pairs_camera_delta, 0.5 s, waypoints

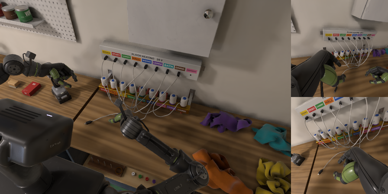R -147 98 897, -75 20 63, 53 -39 75, 16, tips 15 25 124, 15 69 125, 6 43 74, -10 40 66, -22 39 59. L -330 -66 859, 66 67 34, -34 67 -66, 16, tips 15 -25 124, 15 -69 125, 6 -44 74, -10 -40 66, -22 -39 60. Base. Camera 875, 1 -70 -72

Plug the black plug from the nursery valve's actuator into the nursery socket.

R: position x=-80 y=+38 z=+69 rotation rx=+13.1 ry=-12.4 rz=-27.7 grip=-1 thumb thumb_x=+0 thumb_y=+0 thumb_z=+0 index index_x=+0 index_y=+0 index_z=+0 middle middle_x=+0 middle_y=+0 middle_z=+0 little little_x=+0 little_y=+0 little_z=+0 | L: position x=+0 y=+0 z=+0 grip=+1 thumb thumb_x=+0 thumb_y=+0 thumb_z=+0 index index_x=+0 index_y=+0 index_z=+0 middle middle_x=+0 middle_y=+0 middle_z=+0 ring ring_x=+0 ring_y=+0 ring_z=-1 little little_x=+0 little_y=+0 little_z=-1 | base forward=+0 left=+0 turn_left=+0.0
